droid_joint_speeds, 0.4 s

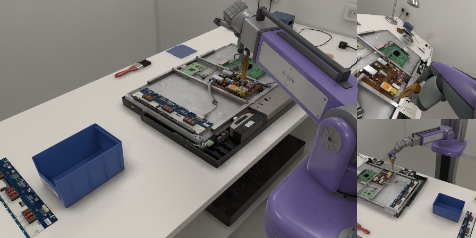R joints 24 96 73 -34 -81 68, 567 -338 1050, 2 0 -100, -2 -100 0, 2, tips 14 30 122, 16 62 122, 7 32 70, -8 29 64, -17 31 57. Torso joints 689. Camera -45 626 1596, 57 -56 -59, -71 -70 -2

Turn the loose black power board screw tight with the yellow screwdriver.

[-0.05, -0.02, 0.143, -0.09, -0.77, 1.07, 1.00, 0.000, 0.000, 0.000, 0.000, 0.000, 0.000, 0.000, 0.000, 0.000, 0.000, 0.000, 0.000, 0.000, 0.000, 0.000, 0.000]
